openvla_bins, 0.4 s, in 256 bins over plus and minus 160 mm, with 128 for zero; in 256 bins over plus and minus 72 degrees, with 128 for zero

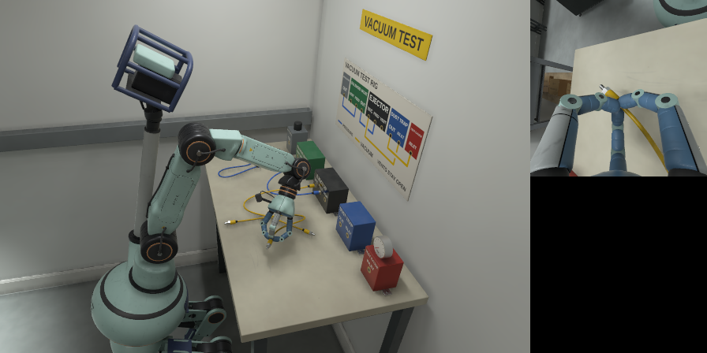R 19 207 1206, -34 93 -12, 16 19 97, 2, tips 0 -6 129, 10 3 133, -10 4 133. Base. Camera 911, 2 -84 -55

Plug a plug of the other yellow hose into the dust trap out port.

155 118 142 129 87 108 0 128 128 128 128 128 128 128 128 128 128 128 128
